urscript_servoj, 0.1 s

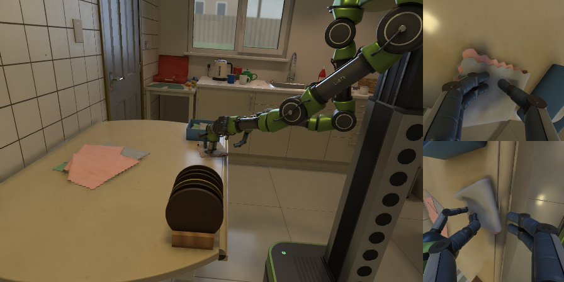R joints 20 -21 109 66 -30 110, 495 -282 844, 58 7 -81, -80 -11 -59, 45, tips 0 -31 145, 12 31 146, -12 30 146. L joints -36 37 36 63 -21 109, 624 -247 804, 22 -34 -91, 49 -77 40, 14, tips 0 16 145, 12 -15 147, -12 -15 147. Torso joints 656. Base. Camera 562 1019 1342, 3 -93 -36, -100 -6 6
servoj([0.3575, -0.3652, 1.8956, 1.1485, -0.5224, 1.9173]) # right
rq_move(165) # right
set_thumb([0.000, -0.031, 0.145]) # right
set_index([0.012, 0.031, 0.146]) # right
set_middle([-0.012, 0.030, 0.146]) # right
servoj([-0.6319, 0.6409, 0.6220, 1.0995, -0.3741, 1.9016]) # left
rq_move(227) # left
set_thumb([0.000, 0.016, 0.145]) # left
set_index([0.012, -0.015, 0.147]) # left
set_middle([-0.012, -0.015, 0.147]) # left
set_torso([0.656])
set_base([0.000, 0.000, 0.0000])

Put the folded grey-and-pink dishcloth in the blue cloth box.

servoj([0.3598, -0.3685, 1.8996, 1.1515, -0.5244, 1.9145]) # right
servoj([-0.6338, 0.6336, 0.6328, 1.0890, -0.3752, 1.9142]) # left
rq_move(221) # left
set_index([0.012, -0.017, 0.148]) # left
set_middle([-0.012, -0.019, 0.148]) # left
set_base([-0.005, 0.000, 0.0001])
